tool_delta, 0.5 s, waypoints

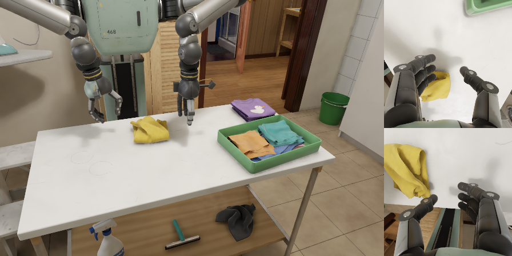R -293 487 901, 20 98 6, -92 21 -32, 41, tips 0 -30 145, 23 28 147, 0 28 147, -23 28 147. L 0 478 884, -1 100 0, 19 0 -98, 48, tips 0 34 145, 23 -33 147, 0 -33 147, -23 -32 147. Base. Camera 1374, 2 51 86, 100 -3 0

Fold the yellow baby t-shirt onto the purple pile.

R500500500500500500499t500501500i500500500m500500500r500500500 L399502502505500497501t500500500i500500500m500500500r500500500 B500500500
